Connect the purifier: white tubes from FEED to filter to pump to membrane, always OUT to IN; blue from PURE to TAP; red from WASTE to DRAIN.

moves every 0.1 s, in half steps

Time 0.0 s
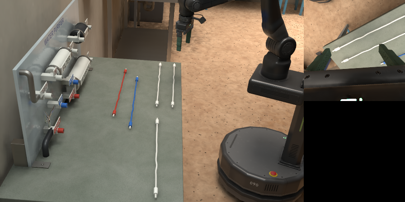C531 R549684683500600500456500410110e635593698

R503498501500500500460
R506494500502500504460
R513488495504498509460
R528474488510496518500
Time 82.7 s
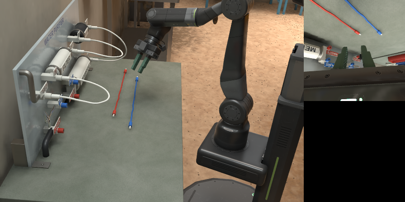C531 R493688613458577452577503437030e586601592

R522564393501458497500
R511558391501454497500
R499552390500452500500
R489546392497452499500
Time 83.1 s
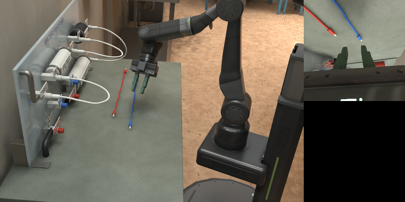C531 R495701589478578441594502467030e579602590

R481540397496454500500
R478532412496460500500
R480528432497470499500
R488524462497484499500
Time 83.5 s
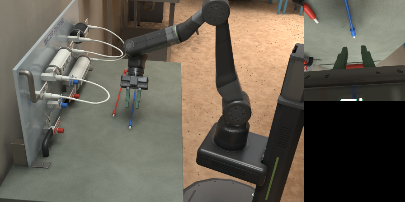C531 R490709571495577436600500493030e566606588

R496520486498494501500
R500510500
R501502502500500500500
hold
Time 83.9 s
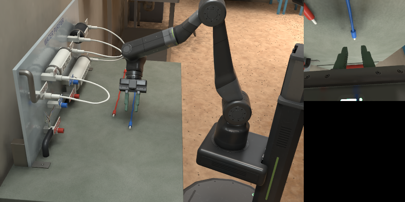C531 R490711571496576436600500495030e562607588

hold
hold
R501514487500498500500
R500532474500496500500
R501548476500496500500
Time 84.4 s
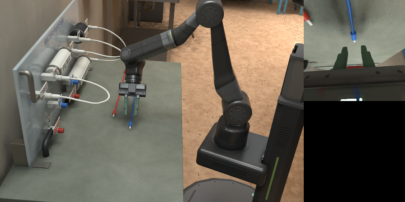C531 R489715567498577436600500497030e560608587

R502550488
R502542495
R502528499
R503514501
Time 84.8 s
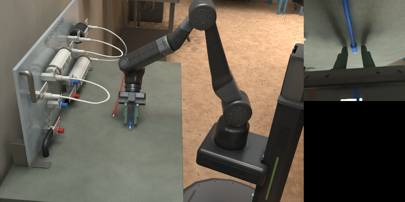C531 R490724566498576436600500497030e554610587

R501506502
hold
hold
R502498499500500500470
hold
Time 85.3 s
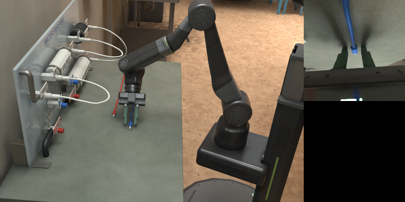C531 R489724566498576436600500497029e553611588

hold
hold
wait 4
R503486501
R500472500500502500500
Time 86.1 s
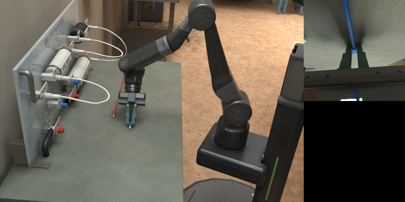C531 R489723566498576436600500497012e554610588

R488456492498518496500
R476446484495536493500
R464444481494550492500
R454450478493560488500
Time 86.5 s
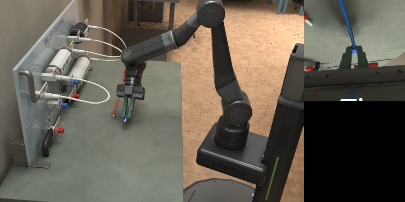C531 R484713564486575436596495473012e562607586

R447460477492562486500
R444466476492562486500
R441474477489562485500
R441478479487562484500
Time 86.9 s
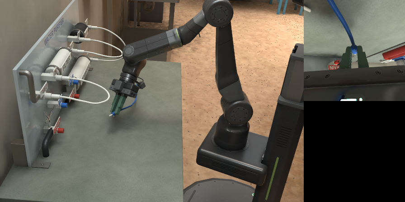C531 R472706558466574442573482434012e566605583

R440480482485560485500
R443480483483558485500
R448480485479558487500
R452478488479560491500
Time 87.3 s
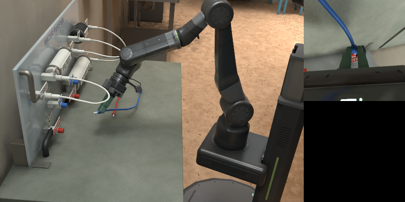C531 R459702555450572452535466413012e565606580

R455476491478558494500
R456476493480552498500
R454482498485540500500
R454488500487528501500
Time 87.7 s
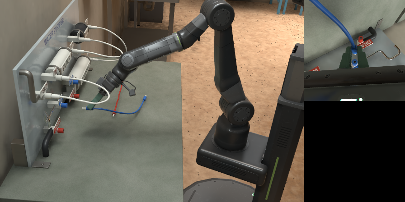C531 R449697553436568464500453412012e564606576

R463494500
R475496502498504501500
R488498503
hold
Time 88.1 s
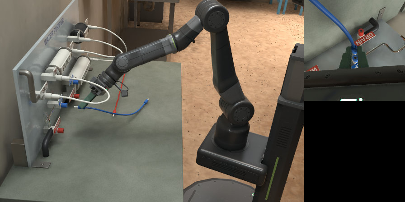C531 R442697553434567465495450413012e560608575

hold
hold
hold
R503498503
hold
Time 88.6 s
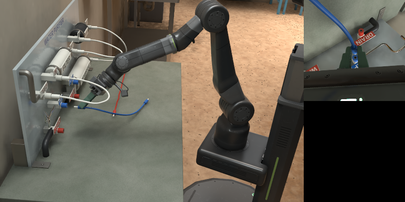C531 R442697553434567466495450413012e561608575

hold
hold
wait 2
R488494503500502500500
R476492506
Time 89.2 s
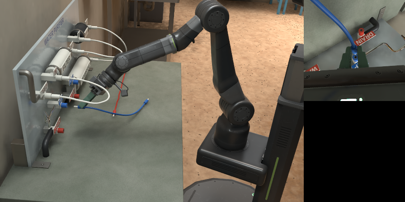C531 R441696553434567466495450413012e560608575

R474496504500502500500
R477498503
R483498501
R488498503
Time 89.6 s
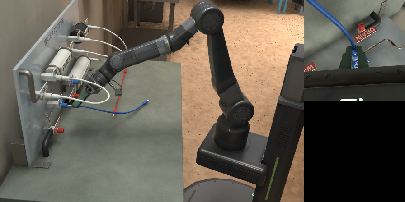C531 R436696554433567466494450413012e556610575

R490498502
R492498501
hold
hold
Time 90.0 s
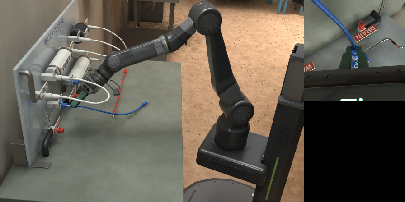C531 R434696554434567466494450413012e555610575

R492498501
R488498503
R484498502
R484498502500502504500
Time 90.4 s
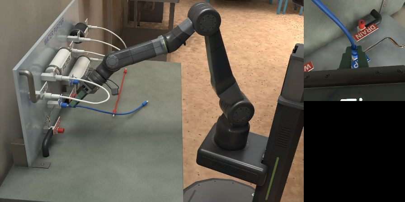C531 R433696554434567466494450413012e553611575

R481498501
R477498501500504506500
R473498503
R472500501499504509500
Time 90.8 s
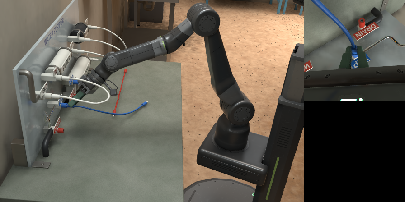C531 R432696554433567467494451413012e552612574

R477498501
hold
hold
R484498502500502504500
